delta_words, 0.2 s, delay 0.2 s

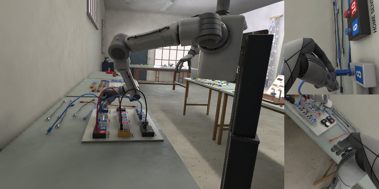R 360 98 1567, 0 100 0, -93 0 -37, 104, tips 9 -10 133, 25 112 135, 7 113 135, -11 113 131. L -242 311 1119, -55 63 -55, 78 15 -61, 0, tips 18 -43 122, 19 -59 123, 7 -49 68, -11 -47 60. Base. Camera 400, 1 20 98, 100 -5 0

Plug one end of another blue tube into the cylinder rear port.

R right 0t500500500i500500500m500500500r500500500 L down 12 tipaway 0t502482491i504518489m500500500r500501500
